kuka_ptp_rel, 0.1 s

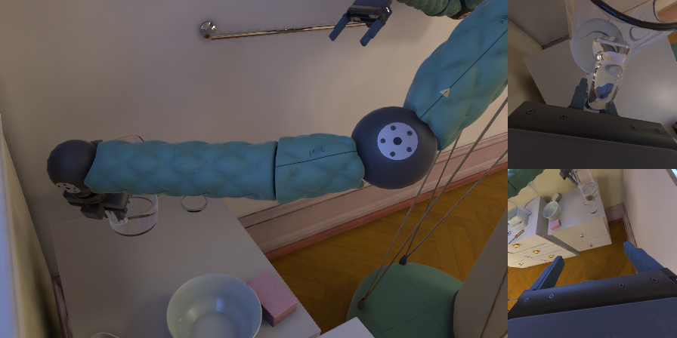R joints 22 46 -54 137 -137 55 17, 503 -17 376, 30 69 -66, 83 -52 -18, 110. L joints 26 39 -11 53 -112 80 -92, 788 640 105, 14 -43 -89, -95 -32 0, 21. Torso joints 944. Camera 285 1101 684, 31 -76 -57, -90 -43 8

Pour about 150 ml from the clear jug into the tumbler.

L: GRIP(0.2)
